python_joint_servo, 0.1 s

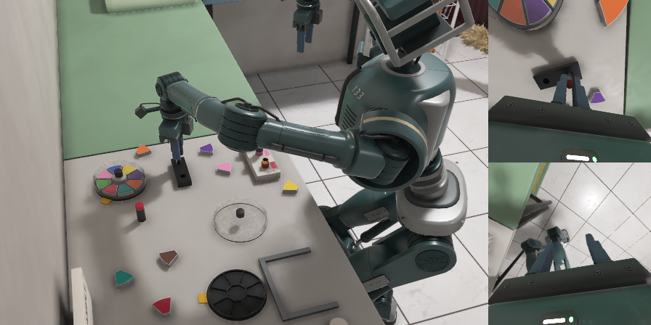R joints 139 83 -110 124 -68 111 -125, 305 -358 173, -1 0 -100, -20 -98 0, 60. L joints 108 18 -116 69 -67 78 -136, 564 117 54, 0 0 -100, 0 -100 0, 12. Torso joints 255. Base. Camera 128 1138 938, 18 -74 -64, -97 -24 0
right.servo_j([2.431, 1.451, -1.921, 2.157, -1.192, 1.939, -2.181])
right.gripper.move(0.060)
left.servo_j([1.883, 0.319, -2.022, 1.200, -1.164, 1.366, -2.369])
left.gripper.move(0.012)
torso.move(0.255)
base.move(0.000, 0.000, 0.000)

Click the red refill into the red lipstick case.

right.servo_j([2.432, 1.452, -1.921, 2.158, -1.192, 1.940, -2.181])
left.servo_j([1.895, 0.320, -2.016, 1.198, -1.158, 1.381, -2.371])
left.gripper.move(0.000)
